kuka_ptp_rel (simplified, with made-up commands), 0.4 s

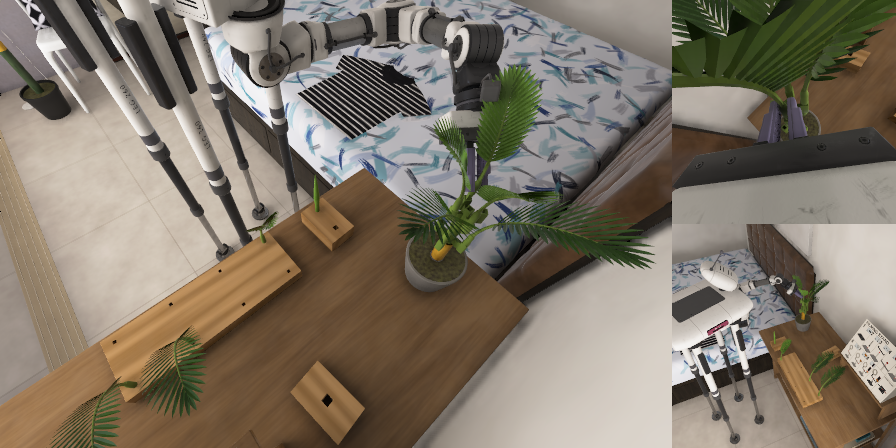R joints -63 87 71 116 -98 -57 5, 765 -89 341, 45 -65 -62, -83 -55 -3, 11. Torso joints 666. Base. Camera 719 -505 754, -25 46 -85, 86 50 2

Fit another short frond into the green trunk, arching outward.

PTP_REL {A1 -0.27, A2 -1.08, A3 1.05, A4 0.45, A5 1.15, A6 0.50, A7 0.26}
GRIP(0.0)
SET_torso({t1 1.0})
